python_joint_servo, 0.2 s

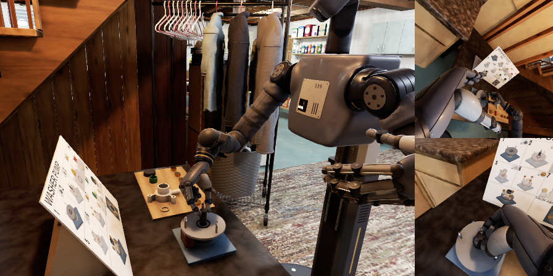R joints 31 12 -47 99 34 -62 45, 503 96 876, -17 52 -84, 95 32 0, 6, tips 15 32 124, 15 61 125, 7 45 63, -11 42 56, -22 41 51. L joints -11 40 63 116 -72 94 -113, 353 407 1144, 22 -97 -11, -87 -25 41, 96, tips 15 12 123, 21 -106 124, 4 -106 125, -13 -107 122, -28 -104 102. Torso joints 712. Base. Camera 696 717 1281, -29 -91 -29, -95 30 3
right.servo_j([0.542, 0.204, -0.822, 1.719, 0.591, -1.089, 0.782])
right.gripper.move(0.006)
right.move_thumb(0.015, 0.032, 0.124)
right.move_index(0.015, 0.061, 0.125)
right.move_middle(0.007, 0.045, 0.063)
right.move_ring(-0.011, 0.042, 0.056)
right.move_little(-0.022, 0.041, 0.051)
left.servo_j([-0.189, 0.690, 1.091, 2.027, -1.265, 1.636, -1.965])
left.gripper.move(0.096)
left.move_thumb(0.015, 0.012, 0.123)
left.move_index(0.021, -0.106, 0.124)
left.move_middle(0.004, -0.106, 0.125)
left.move_ring(-0.013, -0.107, 0.122)
left.move_little(-0.028, -0.104, 0.102)
torso.move(0.712)
base.move(0.000, 0.000, 0.000)

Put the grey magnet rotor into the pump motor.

right.servo_j([0.537, 0.201, -0.824, 1.710, 0.588, -1.078, 0.778])
right.gripper.move(0.000)
right.move_thumb(0.016, 0.045, 0.120)
right.move_index(0.017, 0.048, 0.121)
right.move_ring(-0.011, 0.043, 0.055)
right.move_little(-0.021, 0.040, 0.052)
